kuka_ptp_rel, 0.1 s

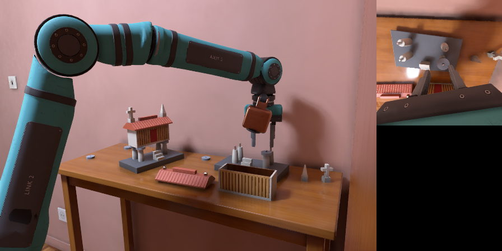R joints -22 14 88 0 78 132, 747 282 107, 0 0 -100, 94 -34 0, 44. Camera 448 -567 349, 7 98 -20, 100 -8 -4

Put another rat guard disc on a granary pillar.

PTP_REL {A1 -0.49, A2 -2.01, A3 2.54, A4 -0.01, A5 -0.49, A6 -0.07}
GRIP(50.1)
